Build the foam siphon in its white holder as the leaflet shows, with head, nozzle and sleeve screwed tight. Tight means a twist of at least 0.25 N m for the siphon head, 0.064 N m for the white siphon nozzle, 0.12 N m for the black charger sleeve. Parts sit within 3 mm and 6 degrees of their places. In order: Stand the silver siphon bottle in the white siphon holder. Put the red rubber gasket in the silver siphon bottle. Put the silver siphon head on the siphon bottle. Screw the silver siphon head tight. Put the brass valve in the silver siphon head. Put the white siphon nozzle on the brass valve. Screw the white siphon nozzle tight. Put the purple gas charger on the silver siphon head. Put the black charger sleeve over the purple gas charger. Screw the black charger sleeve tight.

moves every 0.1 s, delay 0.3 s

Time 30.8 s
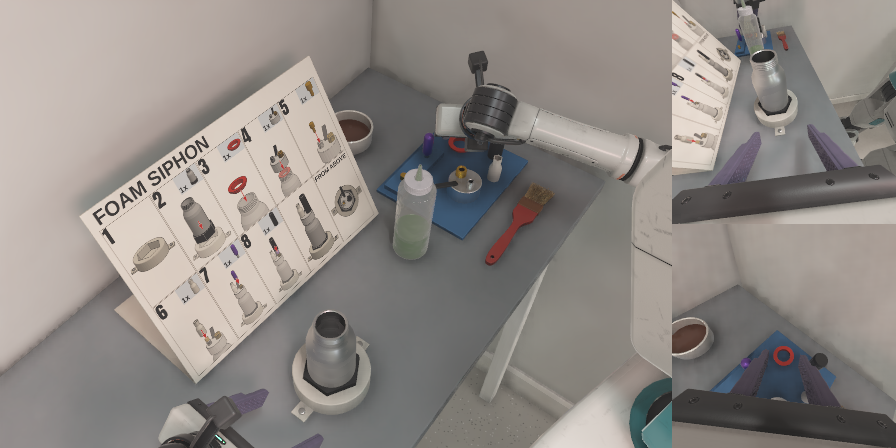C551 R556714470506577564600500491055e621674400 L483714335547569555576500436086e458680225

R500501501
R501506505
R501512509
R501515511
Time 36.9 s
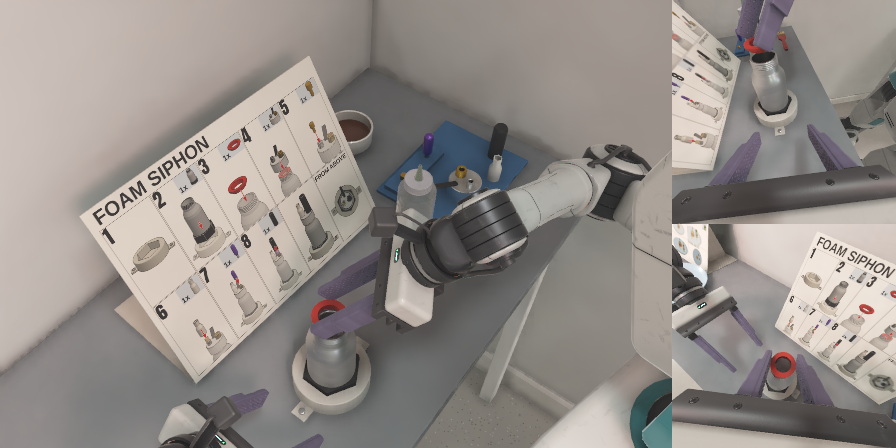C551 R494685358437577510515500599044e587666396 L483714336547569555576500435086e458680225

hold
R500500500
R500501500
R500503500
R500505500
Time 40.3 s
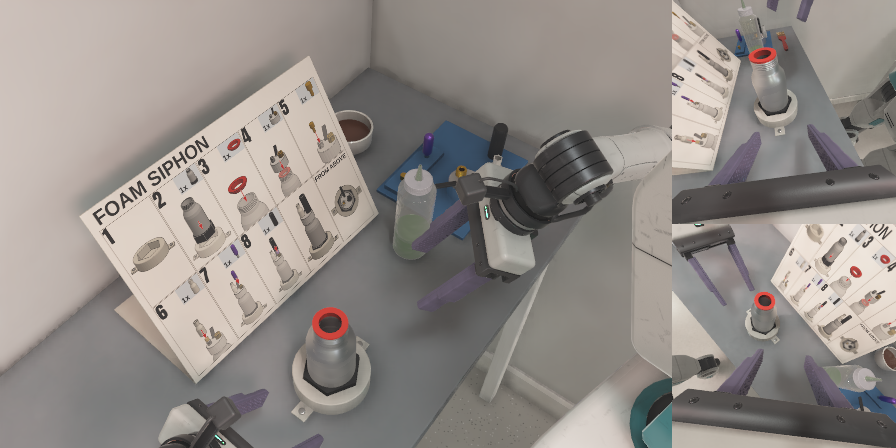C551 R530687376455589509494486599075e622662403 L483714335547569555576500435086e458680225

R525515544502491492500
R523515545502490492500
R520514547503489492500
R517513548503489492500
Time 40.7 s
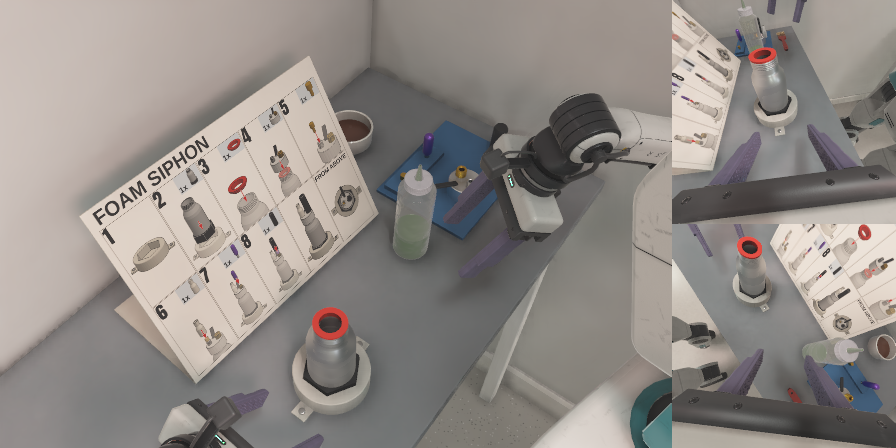C551 R544694395464593508480484597075e637662401 L483714335547569555576500436086e458680225

R513512549502488492500
R509512549502487492500
R506512547502486492500
R503511544502485491500
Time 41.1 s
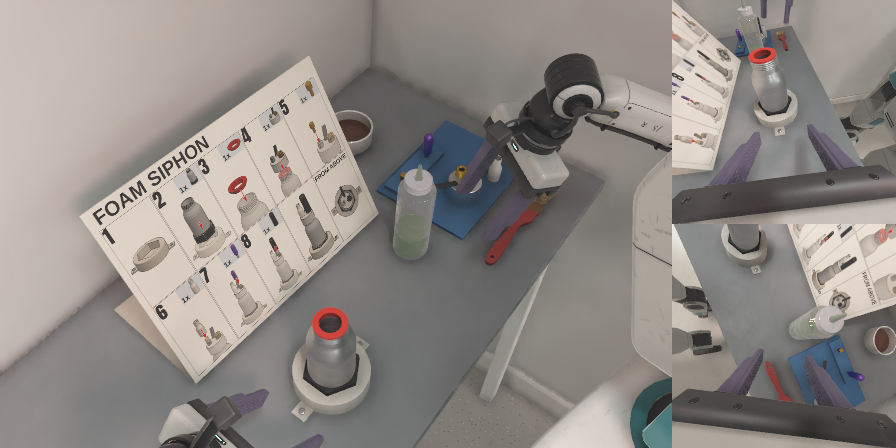C551 R552700416474597505462485591075e638662400 L483714335547569555576500436086e458680225

R500510539502484491500
R498511532502484492500
R497512524502484492500
R497512517501485493500
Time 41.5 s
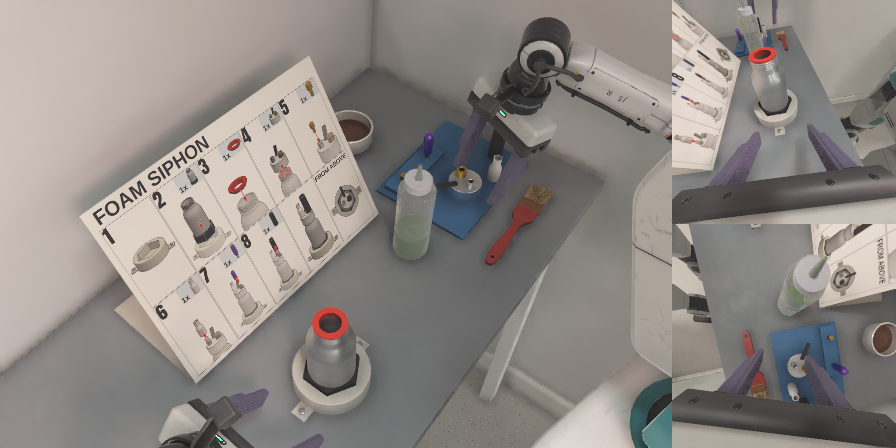C551 R555705436486599501441491580075e627660403 L483714335547569555576500436086e458680225

R498510510501488495500
R499508504501491496500
hold
hold
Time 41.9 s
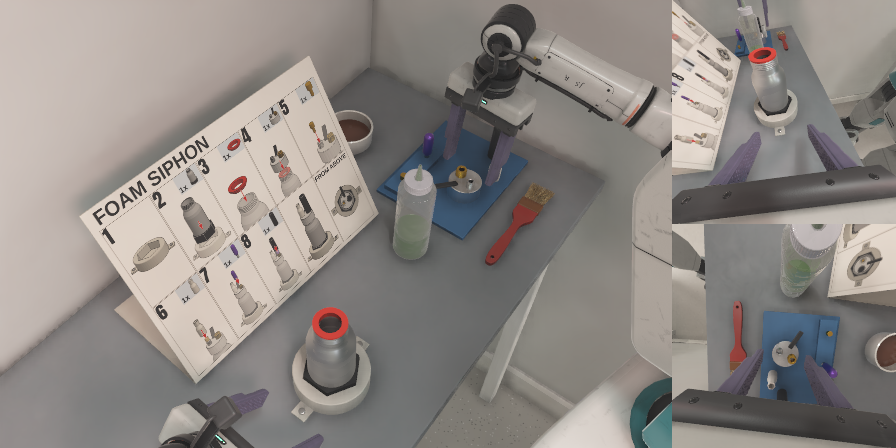C551 R554711446497600499423498564075e616658404 L483714335547569555576500436086e458680225

hold
R500508500
R500516500
R500520500
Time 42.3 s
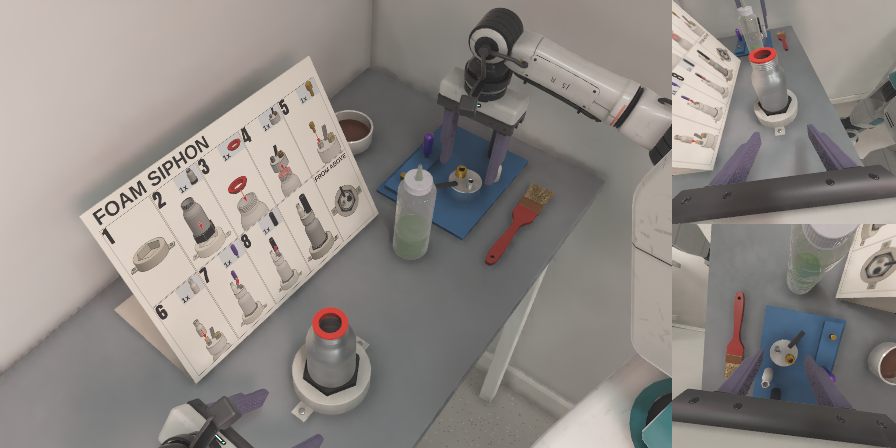C551 R554712446500600500419500559075e615658404 L483714335547569555576500435086e458680225

R500520500
R500517500
R500513500
R500507500
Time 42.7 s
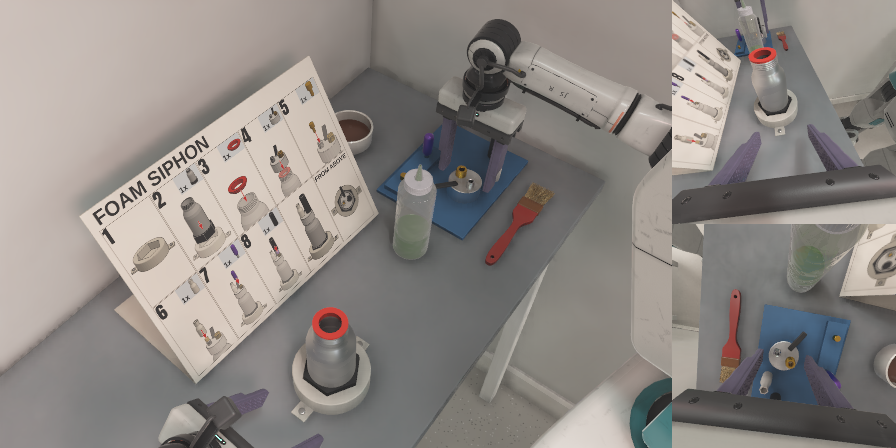C551 R554719446500600500420500559075e615661403 L483714335547569555576500436086e458680225

hold
hold
R500500500500500500460
R500500500500500500460
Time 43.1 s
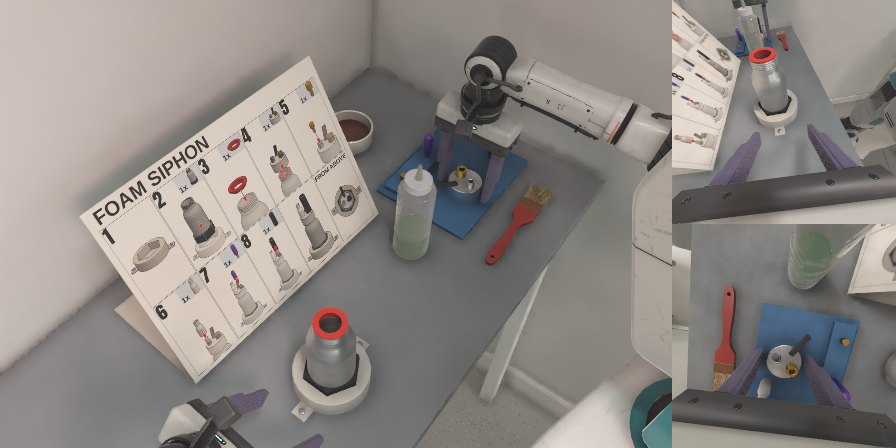C551 R554724446500600500420500559075e615663403 L483714335547569555576500435086e458680225

R500500500500500500460
hold
R500499500500500500460
R500499500500500500490
R499499500500500500490
R499500500500500500490
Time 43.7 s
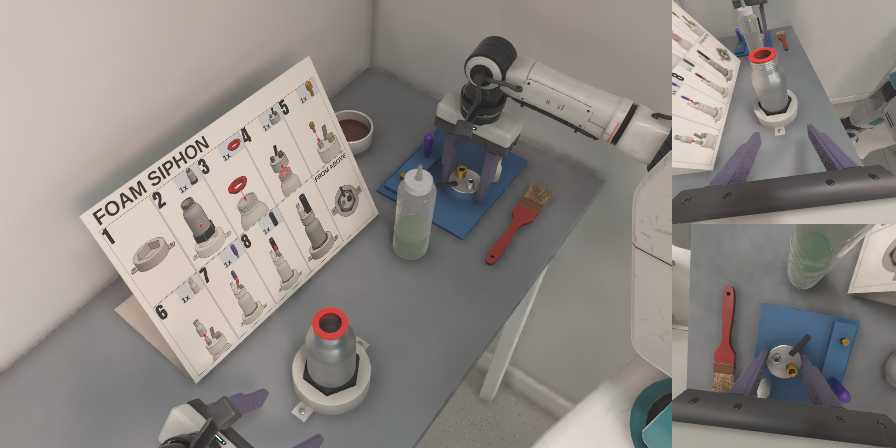C551 R554724446500600500420500559057e615663403 L483714335547569555576500435086e458680225

R500500500
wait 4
R500491500500498500500
R500481499500495500500
R501472491500484500500
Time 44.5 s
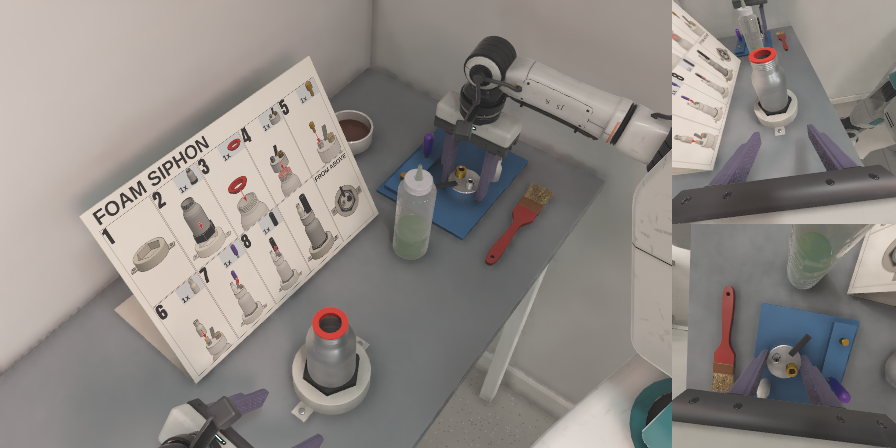C551 R554724446500600500419500559057e615663403 L483714335547569555576500436086e458680225

R502468481500472500500
R502470469500467500500
R499475458500467500500
R495479453499469499500e510488501
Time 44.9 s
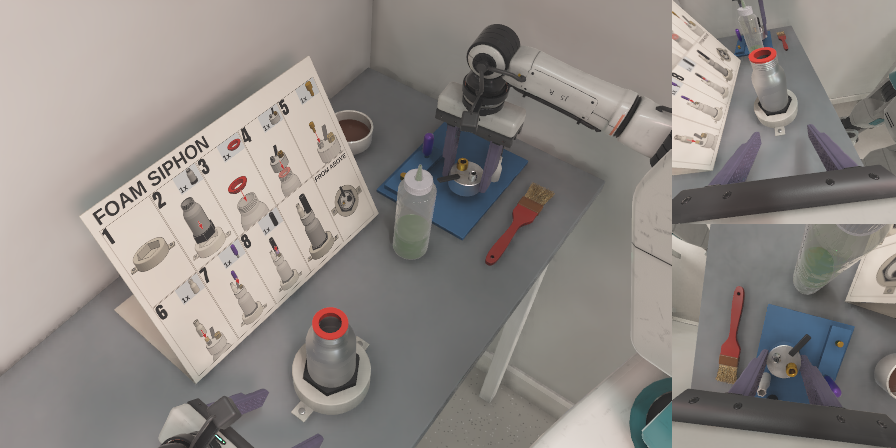C551 R554715443500600500410500544057e618659404 L483714336547569555576500435086e458680225

R491482452499471499500e506483501
R487485452499474499500e498484501 Le502502499
R483486452499476500500e491482502
R479486453499477500500e485484501 Le500501499
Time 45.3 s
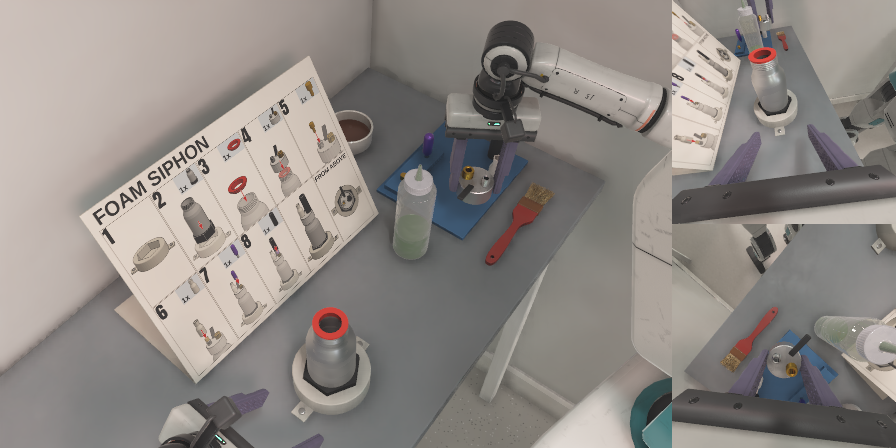C551 R553704425500600501400500495057e623654404 L483714335547569555576500435086e458680225

R476484455499478500500e478482500 Le500496498
R474484456499479500500e473480499
R472485458499480500500e468484497
R470484460499480500500e465484495 L500500500
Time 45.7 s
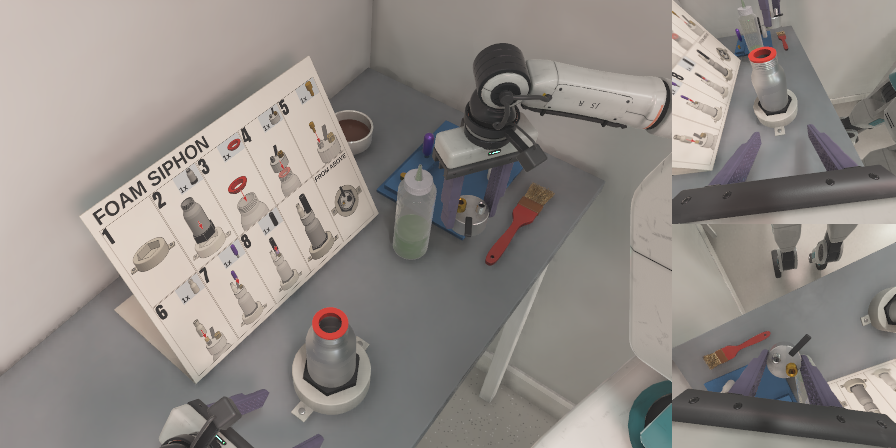C551 R545697404500600501409500459057e617646404 L483714336547569555576500436086e458681225

R468484462499480500500e464479492
R466484464500480500500e462481489
R465484466500480501500
R463484467500479501500e461484483
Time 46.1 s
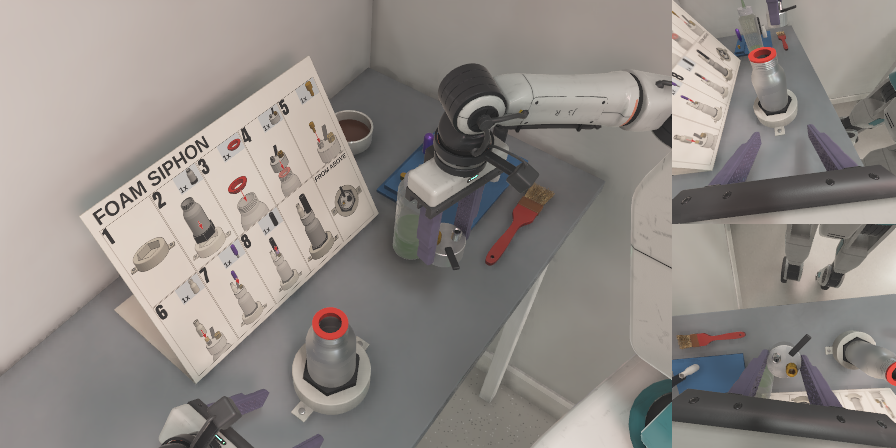C551 R532691386500600500426500433057e602637402 L483714335547569555576500435086e458681225

R462484468500478501500e460479478
R460485470500477500500e461484475
R459487473500474500500
R463494477500470501500
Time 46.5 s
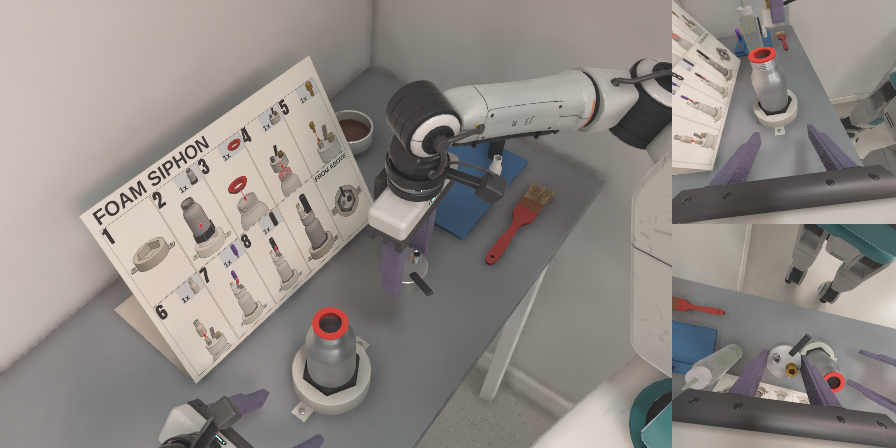C551 R517684371501600500452500412057e583630394 L483714335547569555576500435086e458681225

R469501482500469502500
R482509490500477501500
R493514497500488501500
R499510500
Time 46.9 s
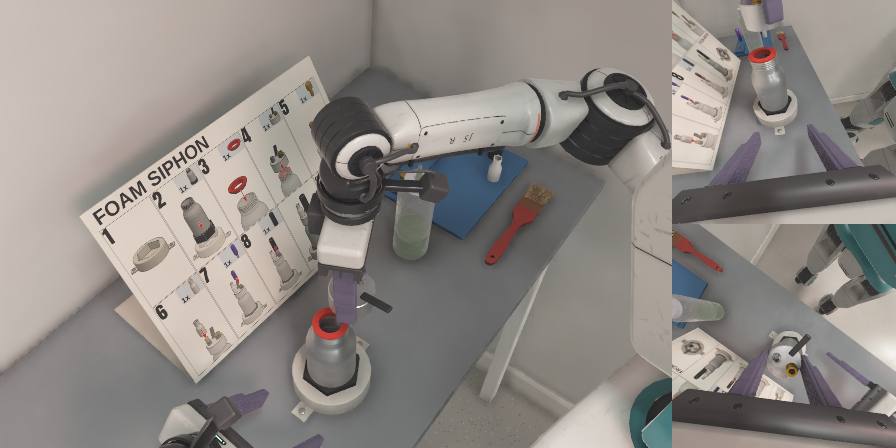C551 R500680359501600500493500400057e567628382 L483714335547569555576500436086e458681225

hold
R500499501500500500500
R500499500
R500500500
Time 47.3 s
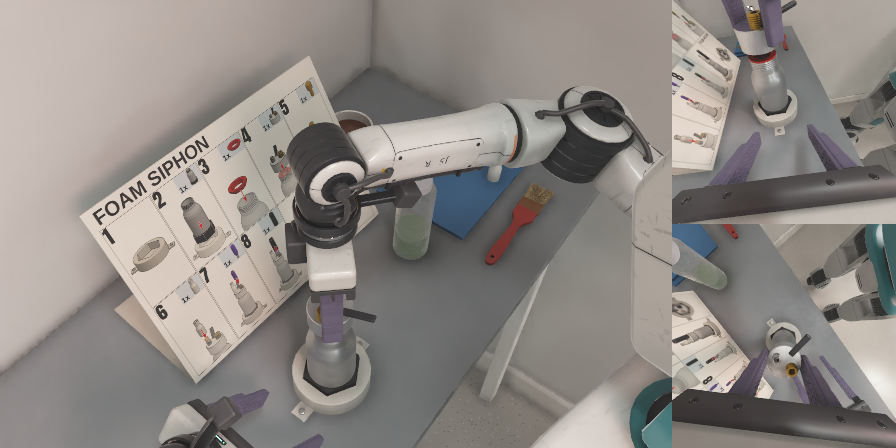C551 R496684357500600500509500400057e566631382 L483714335547569555576500435086e458681225

R500502500500501500500
R500504501500502500500
R500505501
R500505500
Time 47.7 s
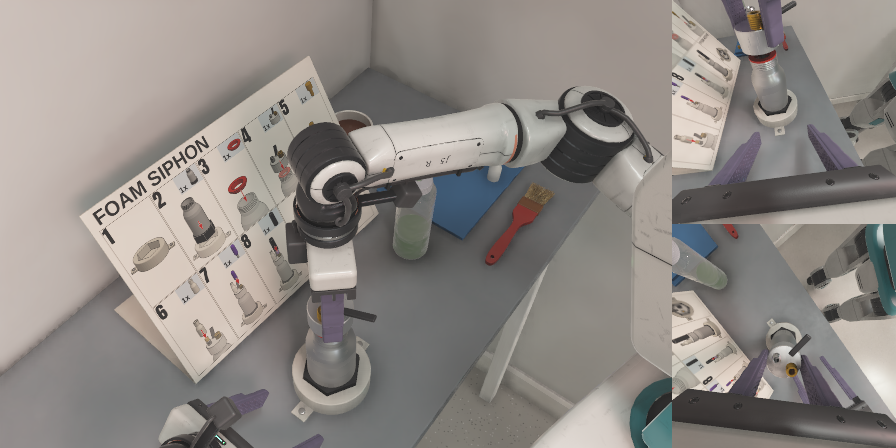C551 R496684357500600500509500400057e566631382 L483714335547569555576500435086e458681225

R500505499
R500505500
R500506500
R500505500
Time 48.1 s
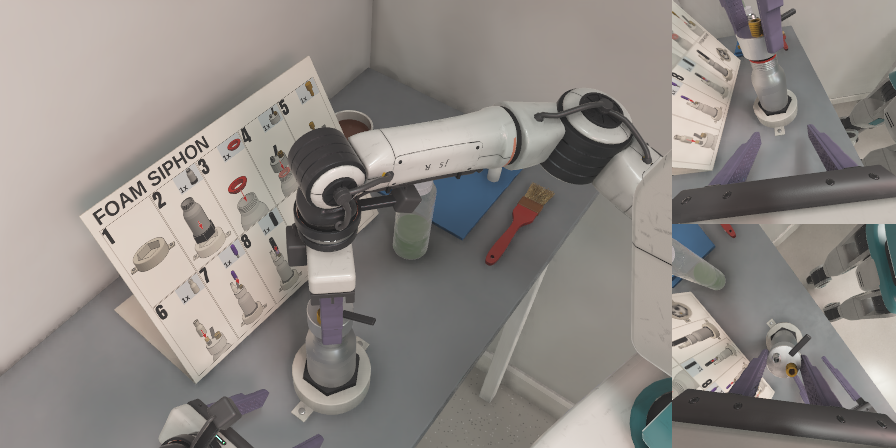C551 R496687358500600500508500400057e566632382 L483714335547569555576500436086e458681225

R500504500
R500503500
R500502500
hold
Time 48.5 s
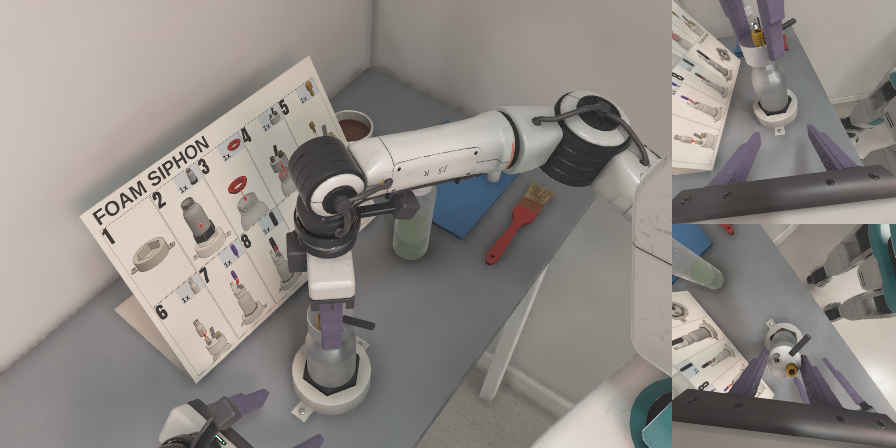C551 R496689358500600500508500400057e566633382 L483714335547569555576500435086e458681225

hold
R500501500500523500500
R500501500500546500500
R500501500500553500500
R500501500500553500500
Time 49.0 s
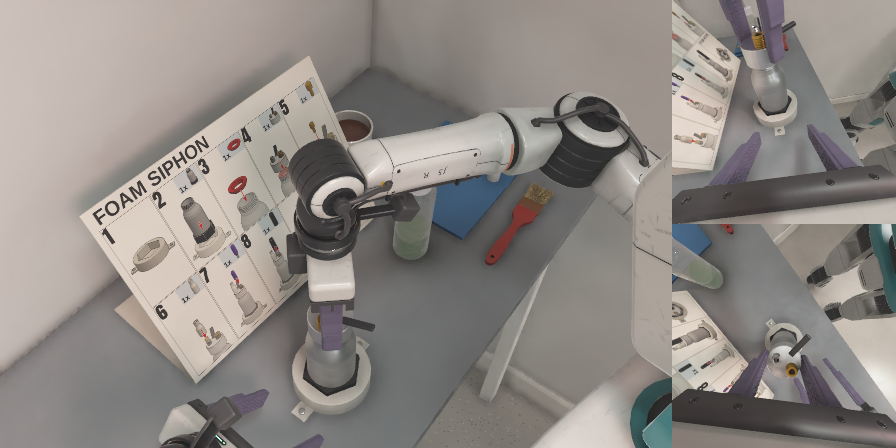C551 R496690358500600500503500400057e566633382 L483714335547569555576500435086e458681225

R500501500500553500500
R500501500500554500500
R500501500500554500500
R500501500500553500500
